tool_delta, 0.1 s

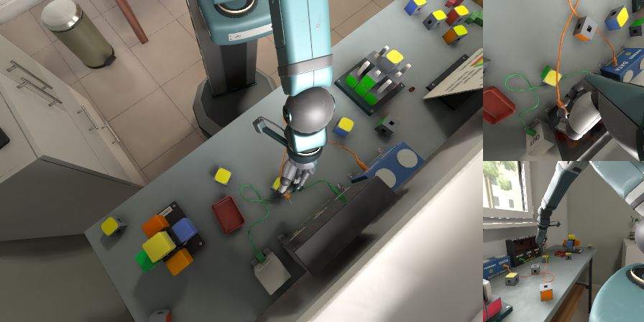R 94 519 53, -34 57 -75, 64 72 26, 1, tips 18 34 106, 19 57 108, 6 45 63. Camera 639, -2 97 26, 100 2 0

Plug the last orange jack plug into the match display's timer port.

R485510513497492484499t500507496i501493496m500500500
